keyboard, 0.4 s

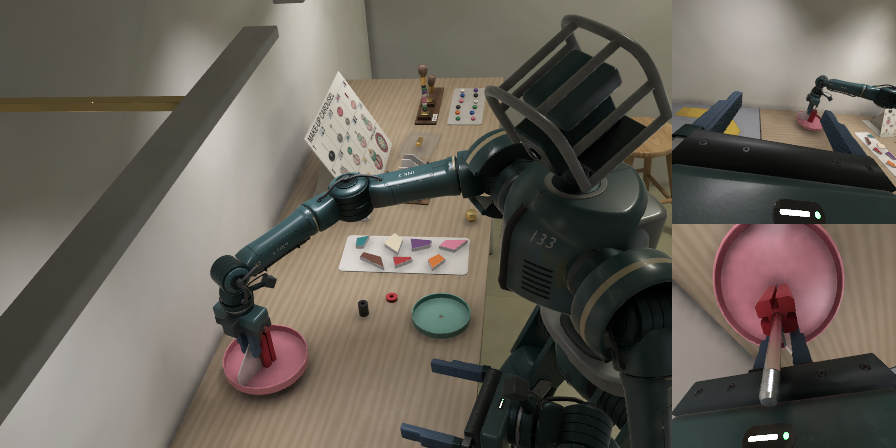R -313 1075 1058, 1 100 -1, 85 -1 -52, 18. L 31 778 644, -90 7 43, 43 0 90, 110. Base. Camera 1171, -7 59 81, 99 12 0

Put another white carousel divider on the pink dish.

R> r13
